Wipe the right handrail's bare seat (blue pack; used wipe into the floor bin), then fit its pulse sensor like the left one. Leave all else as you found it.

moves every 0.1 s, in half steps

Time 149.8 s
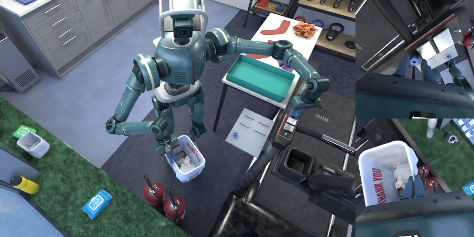C556 R486747348525588460416500446005e411735392 L637717396498600499403498475034e625678468

L500498500501380498500e498492503
L500500500501380498500
L500500500501382498500
L500500500500382500500
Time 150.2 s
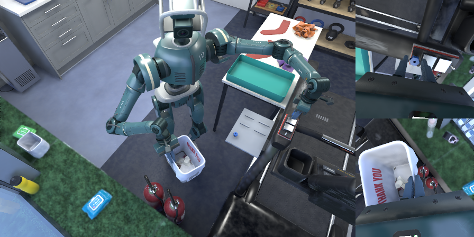C556 R486747348525588460416500446005e411735392 L637717396499600499457499410034e625677468

L500500500498382499500
L499500502498380499500
L499500502500380500500
L500500500500382500500e499492497
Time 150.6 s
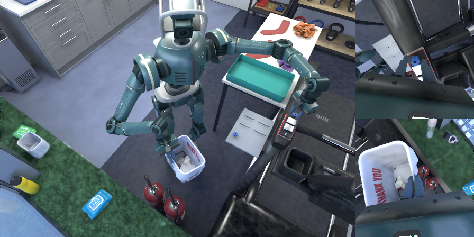C556 R486747348525588460416500446005e411735392 L637717396499600498541499409034e625677469

L501500498500388500500
L500498500500428500500
L502500501502472501466
hold
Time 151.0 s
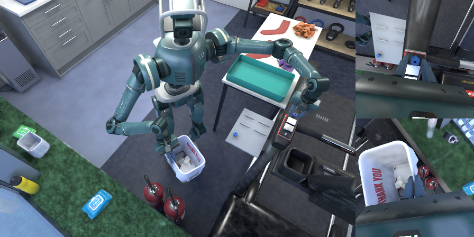C556 R486747348525588460416500446005e411735392 L637717396498600499582501443030e625676469

L500500500
hold
L500500500498510499500
L500500500500550500500
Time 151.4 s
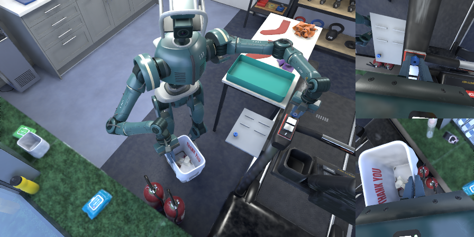C556 R486747348525588460416500446005e411735392 L637717396498600499582501442022e625676469

L500500500500592500500
L500500500500614500500
L500500500500620500500
L500500500500620500500
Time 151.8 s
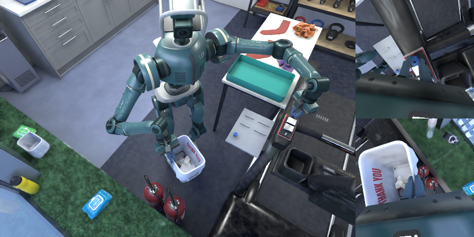C556 R486747348525588460416500446005e411735392 L637717396499600499519499402022e625677468

L500500500499620502500
L500500500499618502500
L499500502499618502500
L499500502501620503500e500496500
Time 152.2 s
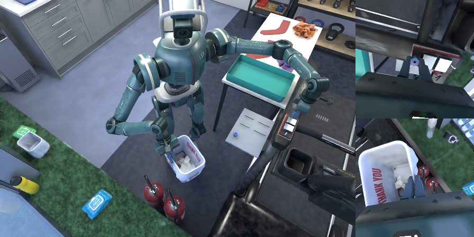C556 R486747348525588460416500446005e411735392 L637717396499600499437499422022e625677469

L500500500501620503500
L500500500501620503500
L500500500501620503500
L499500502501622503500
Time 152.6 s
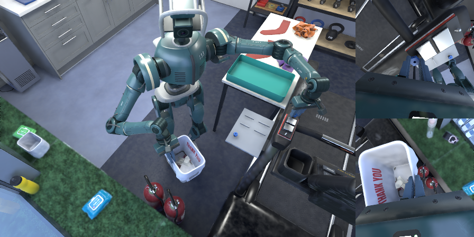C556 R486747348525588460416500446005e411735392 L637717396499600499400499499022e625677469

L499500502501620503500
L499500502501620503500
L500500500502618501500
L500500500502618501500
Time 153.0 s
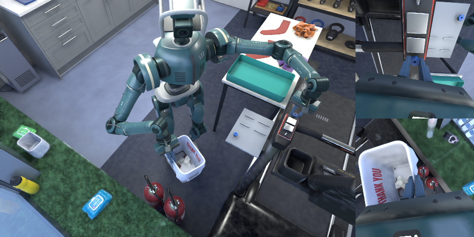C556 R486747348525588460416500446005e411735392 L637717396499600498435501576022e625678469

L500500500502620501500
L500500500502620501500
L500500500502620501500e499494495
L500500500502620501500
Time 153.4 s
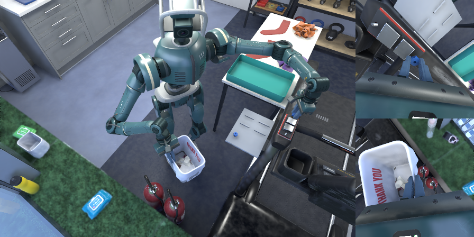C556 R486747348525588460416500446005e411735392 L637717396499600498515502599022e625678469

L500500500502622501500
L500500500502622501500
L500500500503612499500
L500500500503570499500
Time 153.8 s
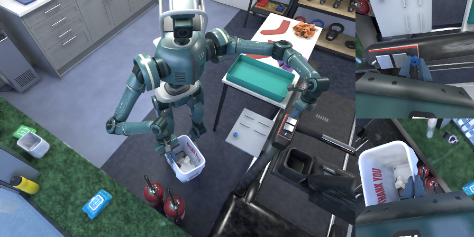C556 R486747348525588460416500446005e411735392 L637717396499600498585502553022e625678469

L500500500503528499512
hold
hold
hold
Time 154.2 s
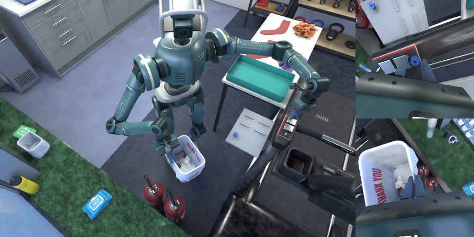C556 R486747348525588460416500446005e411735392 L637717396499600499591502542034e625678468

L499498502500492500500
L499500502500452500500
L500500500500416500500
L500502500500434500500
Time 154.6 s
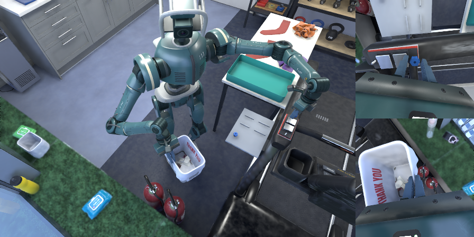C556 R486747348525588460416500446005e411735392 L637717396499600499572502569034e625679468

L500500500
L500500500500496500500
hold
L500500500500492500500
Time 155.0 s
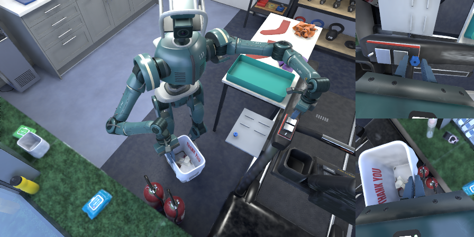C556 R486747348525588460416500446005e411735392 L637717396499600499564502577034e625679468

L500500500500452500500
L500500500500408500500e500494504
L500500500500386500500
L500500500501382498500
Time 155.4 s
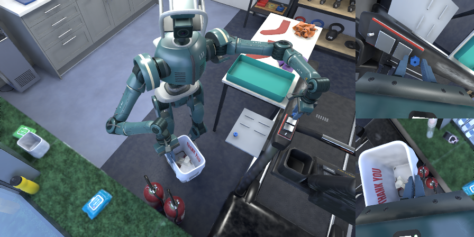C556 R486747348525588460416500446005e411735392 L637717396498600499514501599034e625678468

L500500500501380498500
L500500500500380500500
L499500502498380499500
L501500503501380498500
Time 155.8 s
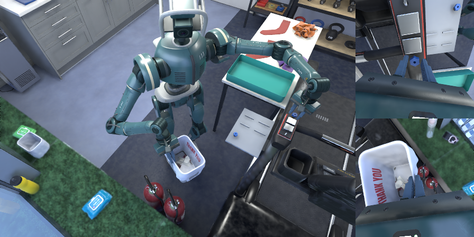C556 R486747348525588460416500446005e411735392 L637717396499600499433500574034e625678468

L500500500501382498500e498492499
L501500498500382500500
L500498500498380499500
L499498502500380500500
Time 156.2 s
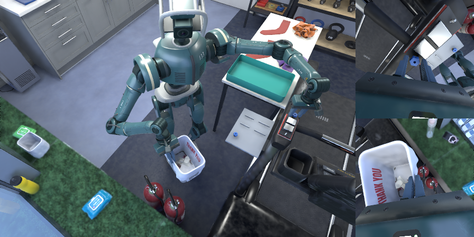C556 R486747348525588460416500446005e411735392 L637717396499600499400499497034e625677468

L500500500501380498500
L500500500501382498500
L500500500500382500500
L500500500500380500500e500496504
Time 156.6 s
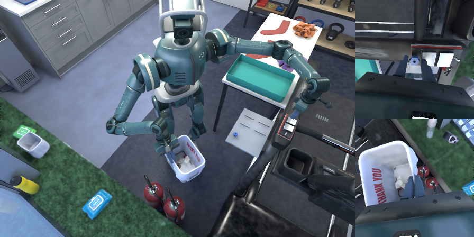C556 R486747348525588460416500446005e411735392 L637717396499600499438498422034e625677468

L500500500500378500500
L500500500501382498500
L500500500501382498500
L500500500501382498500
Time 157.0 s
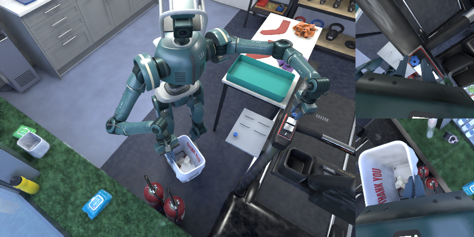C556 R486747348525588460416500446005e411735392 L637717396499600499521499402034e625677468

L500500500500382500500e499492502
L500500500500388500500
L500500500500428500500
L499500502500474500466
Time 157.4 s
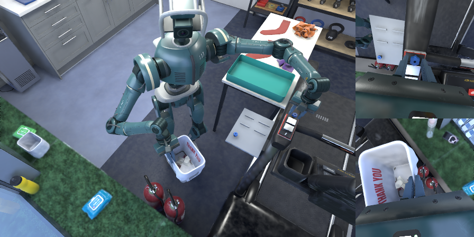C556 R486747348525588460416500446005e411735392 L637717396498600499581501441034e625676468

hold
hold
L500500500500500500500
hold
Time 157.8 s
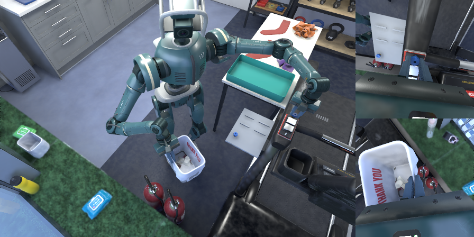C556 R487747348525588460416500446005e411735392 L637717396499600499582500443022e625676469

hold
L500500500500508500500
L499500502500548500500
L499500502500592500500
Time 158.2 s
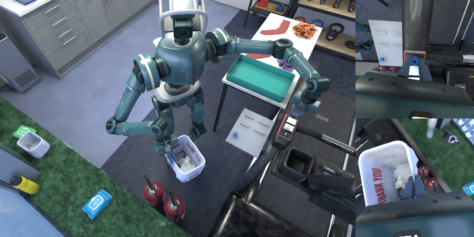C556 R487747348525588460416500446005e411735392 L637717396499600499566500425022e625676469

L499500502500616500500
L500500500500618500500
L500500500500620500500
L500500500499620502500
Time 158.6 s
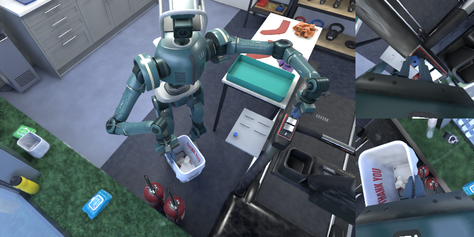C556 R486747348525588460416500446005e411735392 L637717396499600499486499401022e625677469

L500500500501620503500
L500500500501620503500
L500500500501618503500
L500500500500620500500
